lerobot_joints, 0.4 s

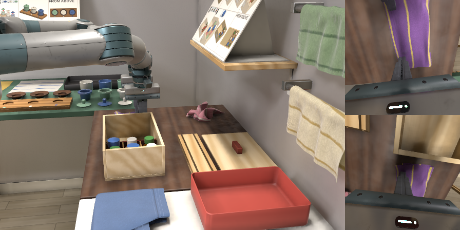R joints 94 -4 -111 75 -81 70 -13, 604 127 14, 0 0 -100, -100 0 0, 0. L joints 85 48 -96 103 84 -80 -35, 600 288 14, 1 0 -100, -100 1 -1, 2. Torso joints 630. Base. Camera 476 -1122 532, 18 92 -35, 98 -19 0
{"right_j1.pos": 93.8, "right_j2.pos": -4.1, "right_j3.pos": -111.0, "right_j4.pos": 75.2, "right_j5.pos": -80.8, "right_j6.pos": 70.3, "right_j7.pos": -13.1, "right_grip.pos": 0, "left_j1.pos": 84.7, "left_j2.pos": 48.5, "left_j3.pos": -96.4, "left_j4.pos": 102.7, "left_j5.pos": 83.7, "left_j6.pos": -80.4, "left_j7.pos": -35.4, "left_grip.pos": 1, "t1.pos": 629.9, "forward.pos": 0.0, "left.pos": 0.0, "turn_left.pos": 0.0}

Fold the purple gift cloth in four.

{"right_j1.pos": 93.6, "right_j2.pos": -4.0, "right_j3.pos": -111.1, "right_j4.pos": 75.5, "right_j5.pos": -80.9, "right_j6.pos": 70.2, "right_j7.pos": -12.7, "right_grip.pos": 2, "left_j1.pos": 84.4, "left_j2.pos": 48.6, "left_j3.pos": -96.5, "left_j4.pos": 103.0, "left_j5.pos": 83.5, "left_j6.pos": -80.4, "left_j7.pos": -35.2, "left_grip.pos": 3, "t1.pos": 629.5, "forward.pos": -0.1, "left.pos": -0.1, "turn_left.pos": 0.0}
